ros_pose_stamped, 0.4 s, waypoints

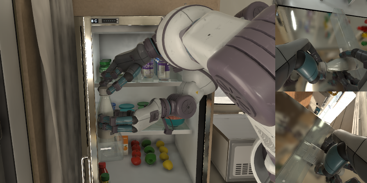R 501 445 251, 85 52 2, -52 85 -1, 48, tips 22 24 153, 31 92 154, 6 93 154. L 504 442 345, 13 76 -63, -99 15 -3, 14, tips 21 -34 152, 23 -83 154, 9 -55 81. Camera -65 923 498, 66 -72 -22, -74 -67 -1
right_pose: {position: {x: 0.5011, y: 0.4454, z: 0.2505}, orientation: {x: -0.191, y: 0.672, z: 0.191, w: 0.690}}
right_gripper: {position: 0.0484}
right_thumb: {thumb_x: 0.0218, thumb_y: 0.0237, thumb_z: 0.1530}
right_index: {index_x: 0.0306, index_y: 0.0922, index_z: 0.1545}
right_middle: {middle_x: 0.0064, middle_y: 0.0927, middle_z: 0.1543}
left_pose: {position: {x: 0.5036, y: 0.4416, z: 0.3453}, orientation: {x: -0.596, y: 0.680, z: 0.268, w: 0.333}}
left_gripper: {position: 0.0141}
left_thumb: {thumb_x: 0.0214, thumb_y: -0.0345, thumb_z: 0.1522}
left_index: {index_x: 0.0229, index_y: -0.0833, index_z: 0.1541}
left_middle: {middle_x: 0.0085, middle_y: -0.0547, middle_z: 0.0811}

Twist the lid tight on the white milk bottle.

right_pose: {position: {x: 0.5016, y: 0.4467, z: 0.2504}, orientation: {x: -0.192, y: 0.672, z: 0.190, w: 0.690}}
right_gripper: {position: 0.0334}
right_thumb: {thumb_x: 0.0256, thumb_y: 0.0567, thumb_z: 0.1450}
right_index: {index_x: 0.0298, index_y: 0.0706, index_z: 0.1495}
right_middle: {middle_x: 0.0066, middle_y: 0.0810, middle_z: 0.1511}
left_pose: {position: {x: 0.5022, y: 0.4455, z: 0.3432}, orientation: {x: -0.484, y: 0.765, z: 0.213, w: 0.367}}
left_gripper: {position: 0.0000}
left_thumb: {thumb_x: 0.0235, thumb_y: -0.0534, thumb_z: 0.1472}
left_index: {index_x: 0.0259, index_y: -0.0623, index_z: 0.1481}
left_middle: {middle_x: 0.0085, middle_y: -0.0557, middle_z: 0.0781}
